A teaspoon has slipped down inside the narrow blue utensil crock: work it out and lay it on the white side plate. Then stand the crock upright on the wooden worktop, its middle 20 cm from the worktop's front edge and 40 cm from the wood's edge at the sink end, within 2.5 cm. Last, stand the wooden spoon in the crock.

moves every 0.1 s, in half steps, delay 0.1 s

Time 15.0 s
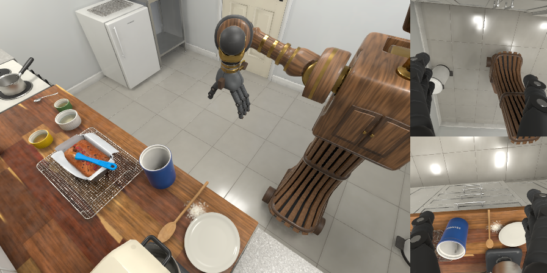C551 R515631395500600500580500440126t500425645i523574647m500574647r477574647e534602473 L671653256500600500420500560126t500576645i523426647m500426647r477426647e733553300

hold
R500496500e500496500 L500496500
R500488500e500488500 L500486500e500488500
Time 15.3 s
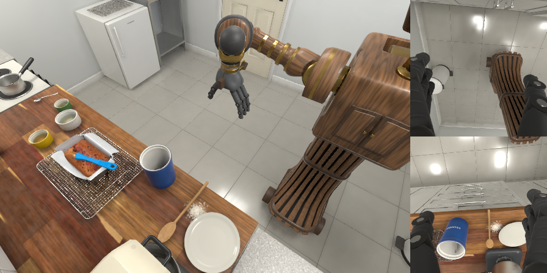C551 R515630395500600500580500440126t500425645i523574647m500574647r477574647e534601473 L671652256500600500420500560126t500576645i523426647m500426647r477426647e733552300

R501476502e500476500 L500476500e500476500
R501464502e503460501 L501464502e500466500
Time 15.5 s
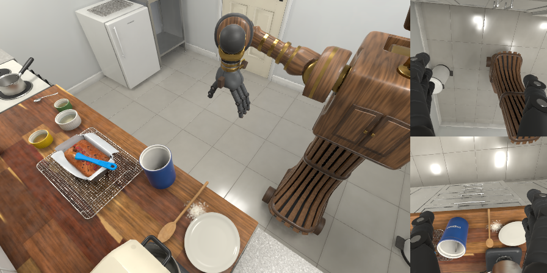C551 R515628395500600500580500440126t500425645i523574647m500574647r477574647e535599473 L671650256500600500420500560126t500576645i523426647m500426647r477426647e733550300

R502452499e509436504 L501454502e502458504
R502448499e513426504 L503448501e502454504
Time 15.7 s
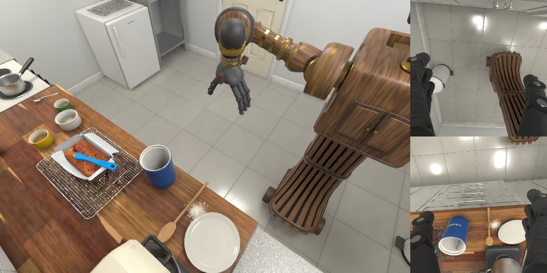C551 R515621395500600500580500440126t500425645i523574647m500574647r477574647e536592474 L671643256500600500420500560126t500576645i523426647m500426647r477426647e733545300

R500450500e508438503 L502450499e499456503
R500456500e503454501 L500456500e498458501
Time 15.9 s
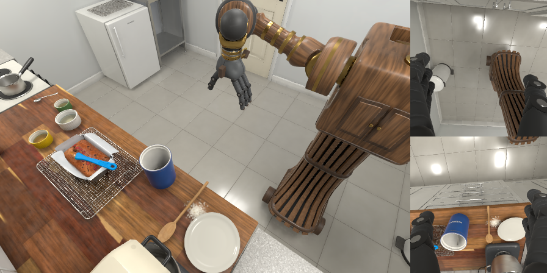C551 R516617395500600500580500440126t500425645i523574647m500574647r477574647e537584474 L672639256500600500420500560126t500576645i523426647m500426647r477426647e733540301

R500460500e500460500 L498460501e500460500
R500462500e497466499 L498462501e499462498
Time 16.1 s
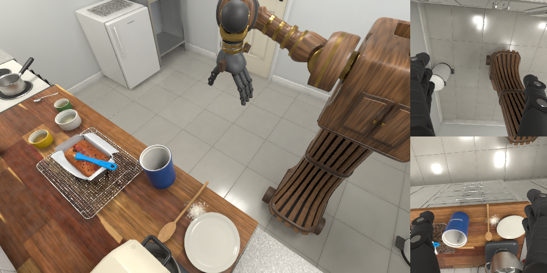C551 R516613395500600500580500440126t500425645i523574647m500574647r477574647e537580474 L671635256500600500420500560126t500576645i523426647m500426647r477426647e733536301

R500460500e497464499 L500460500e499460498
R500458500e500460500 L502460499e499460498
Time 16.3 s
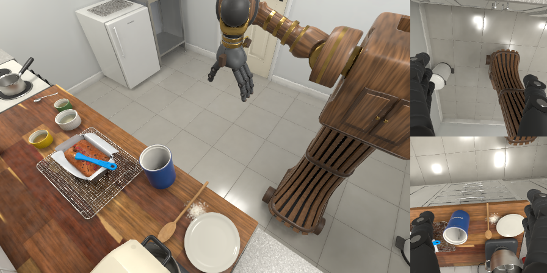C551 R515607395500600500580500440126t500425645i523574647m500574647r477574647e537576474 L671629256500600500420500560126t500576645i523426647m500426647r477426647e733531300

R500458500e500458500 L502458499e500460500
R502458499e500460500 L500458500e500460500
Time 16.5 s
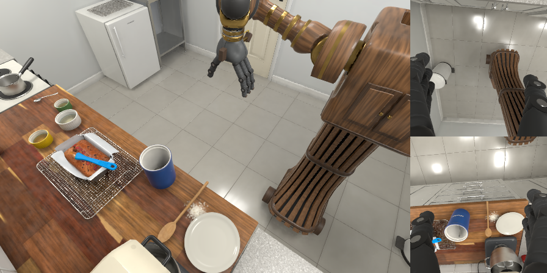C551 R515604395500600500580500440126t500425645i523574647m500574647r477574647e537571474 L671626256500600500420500560126t500576645i523426647m500426647r477426647e733527300

R500458500e500458500 L500458500e500458500
R500458500e500458500 L501458502e500458500
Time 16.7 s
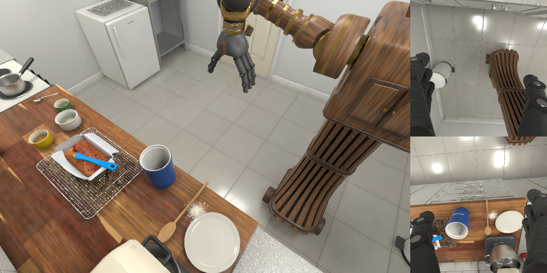C551 R516599395500600500580500440126t500425645i523574647m500574647r477574647e537566474 L671621256500600500420500560126t500576645i523426647m500426647r477426647e733522300

R500458500e500458500 L501458502e500458500
R501458502e500460500 L500458500e500458500
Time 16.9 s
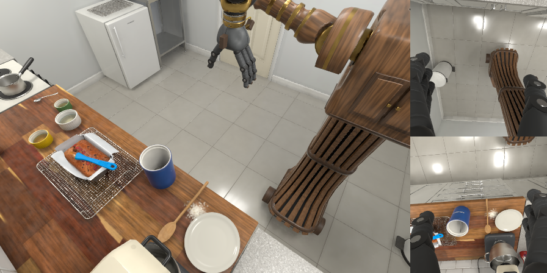C551 R515595395500600500580500440126t500425645i523574647m500574647r477574647e537562474 L671616256500600500420500560126t500576645i523426647m500426647r477426647e733518300

R501460502e500464500 L500460500e500460500
R500466500e492482497 L500466500e500464496
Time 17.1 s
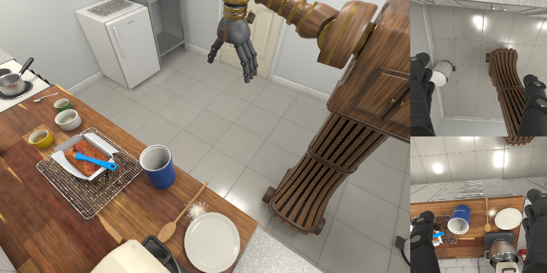C551 R516590395500600500580500440126t500425645i523574647m500574647r477574647e537558474 L671612256500600500420500560126t500576645i523426647m500426647r477426647e733513300

R500478500e481508494 L500478500e501470493
Re488512495
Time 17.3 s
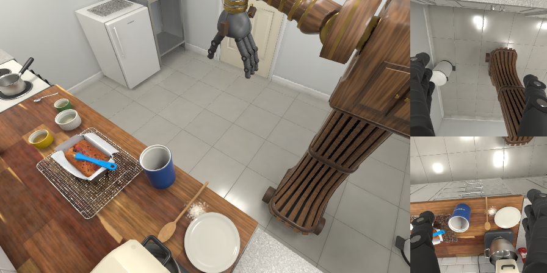C551 R516587395500600500580500440126t500425645i523574647m500574647r477574647e535558473 L671609256500600500420500560126t500576645i523426647m500426647r477426647e733510300

hold
hold
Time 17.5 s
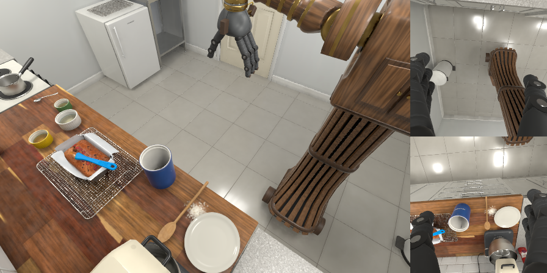C551 R515588395500600500580500440126t500425645i523574647m500574647r477574647e534559473 L671610256500600500420500560126t500576645i523426647m500426647r477426647e732510299

hold
hold
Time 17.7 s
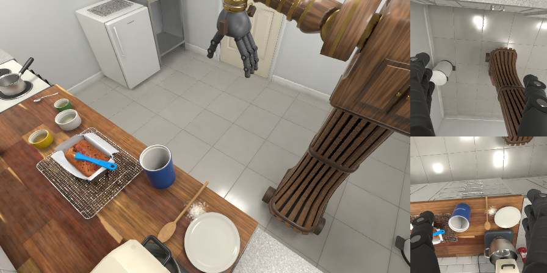C551 R515588395500600500580500440126t500425645i523574647m500574647r477574647e534559473 L671609256500600500420500560126t500576645i523426647m500426647r477426647e732510299

R490510489493502486500
R477524478485504472500
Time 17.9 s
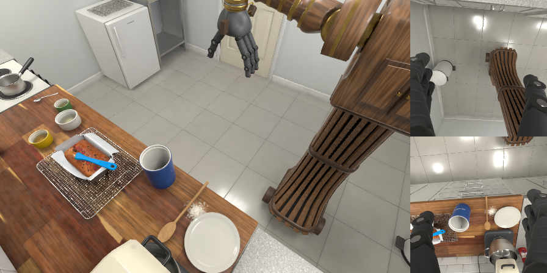C551 R515588394504600498580496440126t500425645i523574647m500574647r477574647e534560473 L672609256500600500420500560126t500576645i523426647m500426647r477426647e732510300

R464536469480506461500
R456544464473508453500
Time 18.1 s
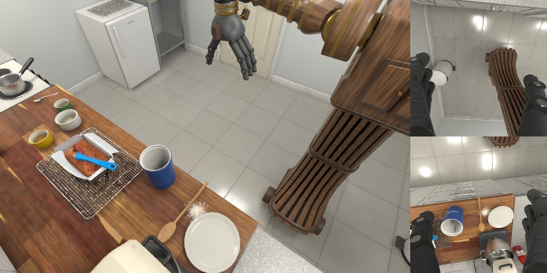C551 R511593389523597488575475439126t500425645i523574647m500574647r477574647e532563471 L671609256500600500420500560126t500576645i523426647m500426647r477426647e733510300

R460542467470510455500
R468540469470510459500e487538489
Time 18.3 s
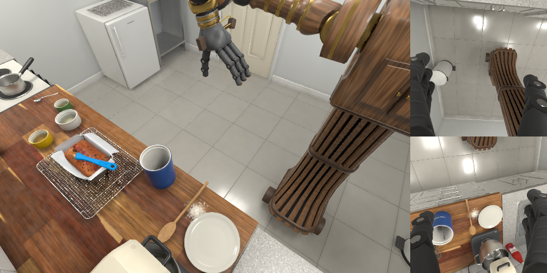C551 R507598385539589475566455440126t500425645i523574647m500574647r477574647e530568469 L671609256500600500420500560126t500576645i523426647m500426647r477426647e733510299

R471538470469512462500e491528491
R470538473468514465500e492538493
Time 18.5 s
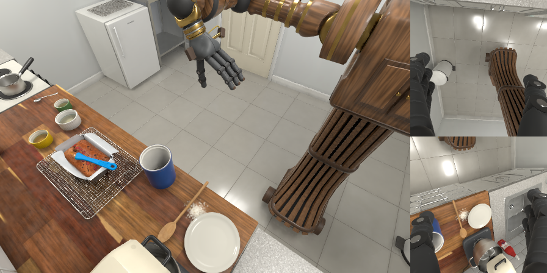C551 R504601383547582467559443442126t500425645i523574647m500574647r477574647e529570468 L671609256500600500420500560126t500576645i523426647m500426647r477426647e733509299

R473540474467514467500e495528494
R475538474469514471500e499500498
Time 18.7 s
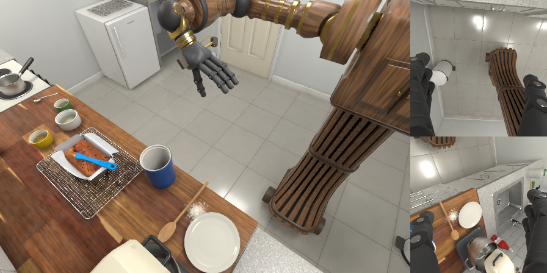C551 R502606380555570454547429448126t500425645i523574647m500574647r477574647e529574468 L671609256500600500420500560126t500576645i523426647m500426647r477426647e733509299

R477532478471516475500e501514497
R480530483472516476500e497550499
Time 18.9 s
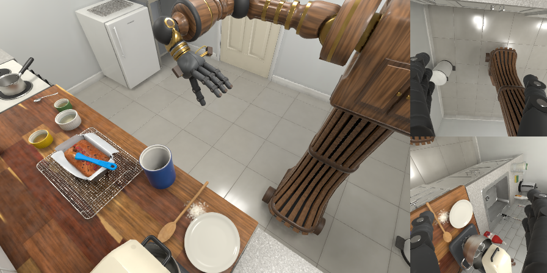C551 R499609377559559444537419454126t500425645i523574647m500574647r477574647e528575468 L671609256500600500420500560126t500576645i523426647m500426647r477426647e733509299

R485530483473516478500e500558500
R488530486475516477500e505520504
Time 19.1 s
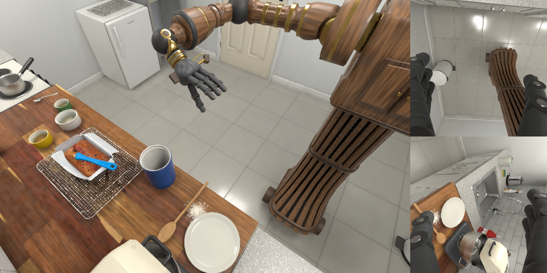C551 R497612375560547435527412461126t500425645i523574647m500574647r477574647e529582468 L671609256500600500420500560126t500576645i523426647m500426647r477426647e732509299

R486530490473518478500e505498504
R483536489466524475500e511530508
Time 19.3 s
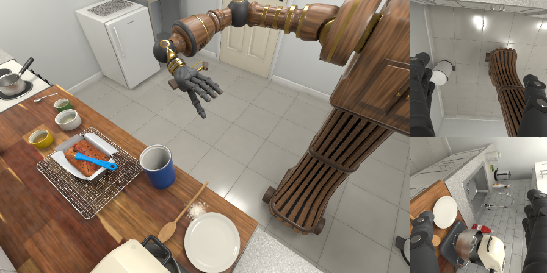C551 R496615373559535427516406469126t500425645i523574647m500574647r477574647e529581468 L671609256500600500420500560126t500576645i523426647m500426647r477426647e733510300

R481542485462530470500
R480546483460534471500
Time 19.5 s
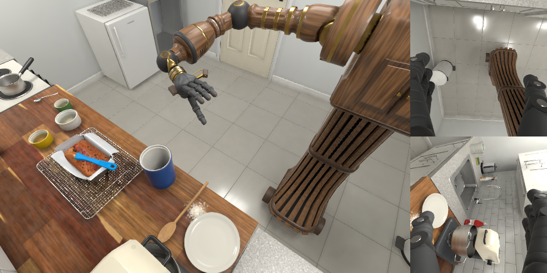C551 R494620372553517417503402482126t500425645i523574647m500574647r477574647e531590469 L671609256500600500420500560126t500576645i523426647m500426647r477426647e733509299

R481544485461536473500
R485542485463538472500
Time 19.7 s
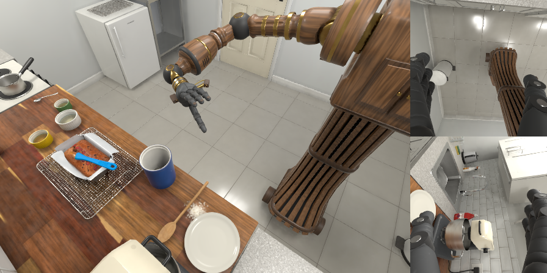C551 R491624370542499409491400497126t500425645i523574647m500574647r477574647e534599470 L671609256500600500420500560126t500576645i523426647m500426647r477426647e733509299

R489540483465540471500
R492540484466540473500
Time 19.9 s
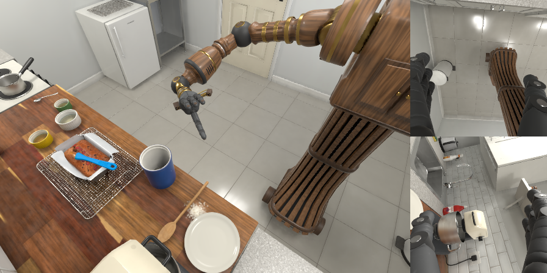C551 R489629367523479405479404517126t500425645i523574647m500574647r477574647e538608471 L671609256500600500420500560126t500576645i523426647m500426647r477426647e732509299

R493538486466540473500
R491536487466540470500
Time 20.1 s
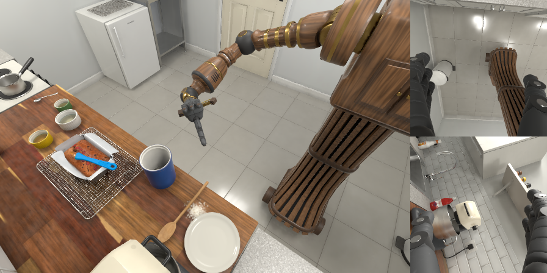C551 R488633366506464407472410533126t500425645i523574647m500574647r477574647e544618471 L671609256500600500420500560126t500576645i523426647m500426647r477426647e733509299

R491536487468540469500
R491534487468540469500
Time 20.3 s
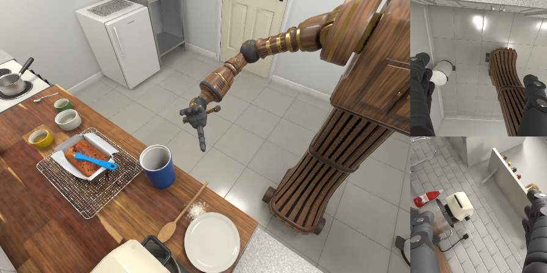C551 R487636365492456411469416544126t500425645i523574647m500574647r477574647e550628470 L671609256500600500420500560126t500576645i523426647m500426647r477426647e732509299

R494534488468540469500
R494534488470540468500
